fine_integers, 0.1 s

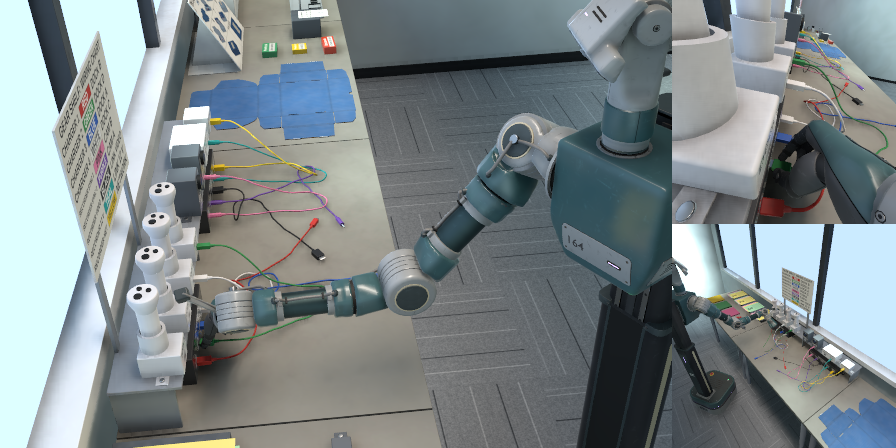R 551 -559 41, 34 -29 -89, -64 -77 0, 3, tips 15 34 123, 16 59 125, 7 45 63, -10 43 56, -22 42 51. Base. Camera 995 636 1168, -45 -69 -57, -82 57 -5
55116,-55950,4082,27323,-9935,6505,316,1465,3397,12349,1565,5936,12505,665,4492,6251,-986,4267,5586,-2182,4184,5111,0,0,0

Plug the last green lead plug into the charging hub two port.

55171,-56046,4054,27759,-9172,6686,0,2296,6088,11158,2168,3024,11098,661,4499,6252,-996,4291,5564,-2146,4188,5122,-7,0,-1
